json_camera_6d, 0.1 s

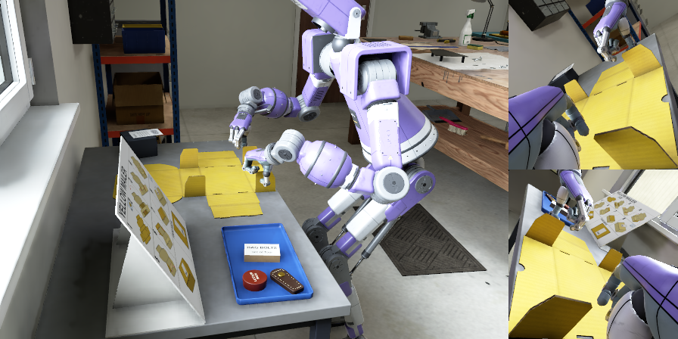R -50 -71 1719, -12 99 12, -27 9 -96, 28, tips 16 17 107, 16 77 108, 7 43 74, -10 40 66. L 4 28 1485, -21 80 56, 62 56 -56, 28, tips 16 -17 106, 16 -77 107, 6 -43 74, -10 -40 66. Base. Camera 655, 2 -92 -39
{"right": {"position": [-0.050, -0.071, 1.719], "rotation": [0.955, 0.143, -0.259, -0.273, 0.086, -0.958], "gripper": 0.028, "thumb": [0.016, 0.017, 0.107], "index": [0.016, 0.077, 0.108], "middle": [0.007, 0.043, 0.074], "ring": [-0.010, 0.040, 0.066]}, "left": {"position": [0.004, 0.028, 1.485], "rotation": [0.759, -0.228, 0.611, 0.615, 0.558, -0.556], "gripper": 0.028, "thumb": [0.016, -0.017, 0.106], "index": [0.016, -0.077, 0.107], "middle": [0.006, -0.043, 0.074], "ring": [-0.010, -0.040, 0.066]}, "base": [0.000, 0.000, 0.000]}

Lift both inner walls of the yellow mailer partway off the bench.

{"right": {"position": [-0.074, -0.097, 1.759], "rotation": [0.981, 0.101, -0.166, -0.182, 0.166, -0.969], "gripper": 0.029, "thumb": [0.015, 0.016, 0.106], "index": [0.016, 0.076, 0.108], "middle": [0.007, 0.044, 0.074], "ring": [-0.010, 0.040, 0.066]}, "left": {"position": [0.000, 0.041, 1.433], "rotation": [0.818, -0.201, 0.539, 0.555, 0.521, -0.648], "gripper": 0.028, "thumb": [0.016, -0.017, 0.106], "index": [0.016, -0.077, 0.107], "middle": [0.006, -0.043, 0.074], "ring": [-0.010, -0.040, 0.065]}, "base": [0.000, 0.000, 0.000]}
